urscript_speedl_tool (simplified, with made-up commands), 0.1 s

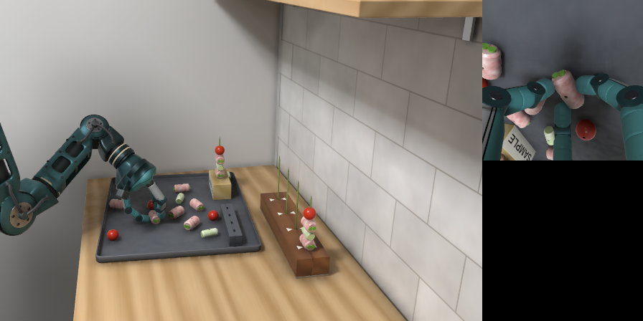R -205 557 1133, 35 93 14, -76 19 62, 24, tips 0 -18 152, 21 12 153, -16 9 152. Base. Camera 587, 0 35 94, 100 -1 0

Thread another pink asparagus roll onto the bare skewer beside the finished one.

speedl(in_tool([-0.019, -0.010, -0.053, 0.00, 0.00, 0.00]), a=5)
rq_move(249)
set_thumb([0.000, 0.000, 0.000])
set_index([-0.011, -0.010, -0.007])
set_middle([0.012, -0.006, -0.007])
set_base([0.000, 0.000, 0.00])
